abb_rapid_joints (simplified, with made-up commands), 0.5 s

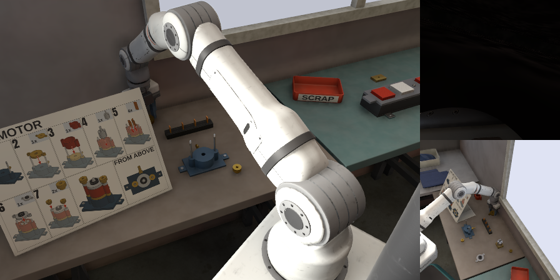R joints 14 58 67 0 55 -5, 724 -164 16, 0 0 -100, -15 -99 0, 52. Torso joints 496. Camera -44 389 698, 50 -57 -65, -77 -64 -3
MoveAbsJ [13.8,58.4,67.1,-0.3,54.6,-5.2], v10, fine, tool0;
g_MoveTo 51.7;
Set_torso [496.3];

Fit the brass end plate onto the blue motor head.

MoveAbsJ [14.8,46.0,83.1,-0.2,51.3,-10.6], v200, fine, tool0;
g_MoveTo 41.8;
